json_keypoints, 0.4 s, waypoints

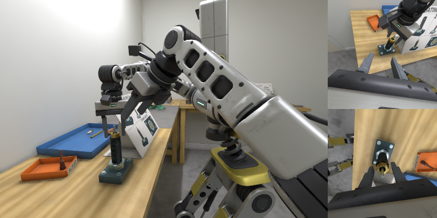R 456 67 164, 0 0 -100, 98 21 0, 48. L 374 200 271, 52 -44 -73, -65 -76 0, 50. Base. Camera 343 614 364, -12 -97 -20, -99 12 0
{"right": {"points": [456.3, 66.6, 284.3, 423.0, 59.7, 164.3, 489.5, 74.0, 164.3]}, "left": {"points": [312.2, 253.3, 359.2, 351.5, 173.7, 271.2, 397.2, 227.3, 271.2]}, "base": [0.0, 0.0, 0.000]}

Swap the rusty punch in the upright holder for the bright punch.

{"right": {"points": [456.2, 66.6, 305.2, 423.0, 59.8, 185.2, 489.6, 73.8, 185.3]}, "left": {"points": [312.3, 253.4, 359.2, 351.6, 173.8, 271.1, 397.2, 227.4, 271.2]}}
